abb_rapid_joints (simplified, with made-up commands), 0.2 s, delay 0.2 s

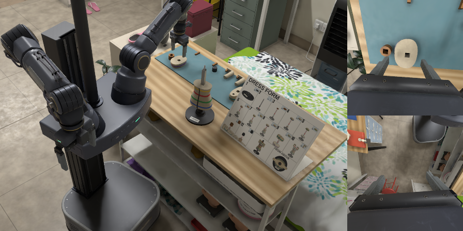R joints 19 -6 2 93 -19 87 -18, 323 -398 433, 0 0 -100, 0 100 0, 110. L joints 78 41 -36 79 36 51 133, -22 696 96, 1 0 -100, 97 -25 1, 85. Torso joints 583. Base. Camera 980 -887 1320, -40 62 -68, 83 56 3
T_ROB_R: MoveAbsJ [19.3,-6.3,1.7,93.3,-18.9,86.9,-17.6], v10, fine, tool0;
T_ROB_R: g_MoveTo 110.0;
T_ROB_L: MoveAbsJ [78.4,41.0,-35.7,78.9,36.2,50.6,133.1], v10, fine, tool0;
T_ROB_L: g_MoveTo 84.6;
Set_torso [582.6];
Set_base [0.0,0.0,0.0];

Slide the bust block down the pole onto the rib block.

T_ROB_L: MoveAbsJ [78.7,42.5,-34.9,79.3,37.3,48.3,132.2], v80, fine, tool0;
